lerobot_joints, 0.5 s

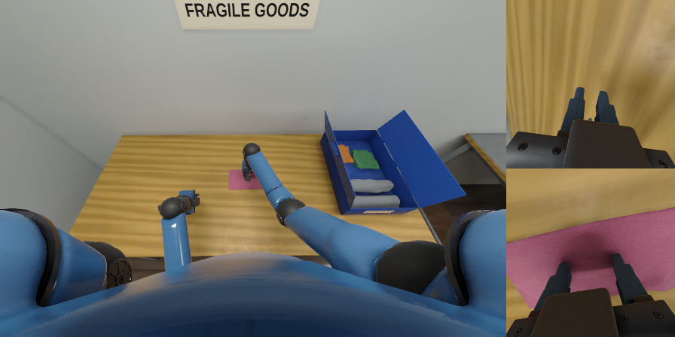R joints -25 29 61 0 -90 25, 556 6 20, 0 0 -100, 0 -100 0, 60. L joints 14 -22 128 7 -76 -104, 399 268 90, 51 0 -86, -86 0 -51, 20. Torso joints 718. Base. Head 0 58. Camera 100 0 830, 53 0 -85, 0 -100 0
{"right_j1.pos": -25.0, "right_j2.pos": 28.9, "right_j3.pos": 60.7, "right_j4.pos": 0.0, "right_j5.pos": -89.5, "right_j6.pos": 25.1, "right_grip.pos": 64, "left_j1.pos": 14.3, "left_j2.pos": -22.5, "left_j3.pos": 127.9, "left_j4.pos": 7.4, "left_j5.pos": -75.7, "left_j6.pos": -104.1, "left_grip.pos": 21, "t1.pos": 718.5, "forward.pos": 0.0, "left.pos": 0.0, "turn_left.pos": 0.0, "pan.pos": -0.1, "tilt.pos": 57.9}

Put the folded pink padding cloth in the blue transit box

{"right_j1.pos": -25.1, "right_j2.pos": 28.9, "right_j3.pos": 60.1, "right_j4.pos": 0.0, "right_j5.pos": -88.8, "right_j6.pos": 25.2, "right_grip.pos": 64, "left_j1.pos": 14.4, "left_j2.pos": -22.4, "left_j3.pos": 127.9, "left_j4.pos": 7.3, "left_j5.pos": -76.1, "left_j6.pos": -104.3, "left_grip.pos": 21, "t1.pos": 718.5, "forward.pos": 0.0, "left.pos": 0.0, "turn_left.pos": 0.0, "pan.pos": -0.1, "tilt.pos": 57.9}
